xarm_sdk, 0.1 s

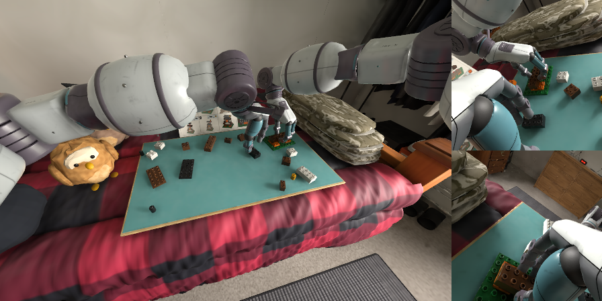R 777 -354 61, 1 -4 -100, -98 -21 0, 25, tips 22 33 153, 35 78 155, 9 79 154. L 636 -166 159, 0 0 -100, -77 64 0, 45, tips 21 -25 153, 33 -90 154, 9 -91 155. Camera 262 -13 481, 73 -12 -68, -16 -99 0
right.set_servo_cartesian([777.3, -353.9, 61.4, -179.8, -2.3, -77.8])
right.set_gripper_position(179)
right.move_thumb(21.9, 32.7, 153.0)
right.move_index(35.0, 77.6, 154.6)
right.move_middle(9.4, 78.8, 153.7)
left.set_servo_cartesian([636.2, -166.2, 158.9, 180.0, 0.1, -130.0])
left.set_gripper_position(322)
left.move_thumb(21.3, -25.1, 153.0)
left.move_index(33.4, -90.3, 154.3)
left.move_middle(9.2, -90.9, 154.7)

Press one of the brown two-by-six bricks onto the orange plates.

right.set_servo_cartesian([777.3, -354.0, 52.3, -180.0, -2.3, -77.8])
right.set_gripper_position(73)
right.move_thumb(27.0, 68.0, 140.8)
right.move_index(31.1, 57.1, 146.8)
right.move_middle(7.7, 64.6, 147.8)
left.set_servo_cartesian([636.8, -166.3, 158.5, 179.9, 0.1, -130.0])
left.set_gripper_position(320)
left.move_thumb(21.5, -25.3, 153.4)
left.move_index(33.5, -90.5, 154.9)
left.move_middle(9.2, -91.0, 154.6)
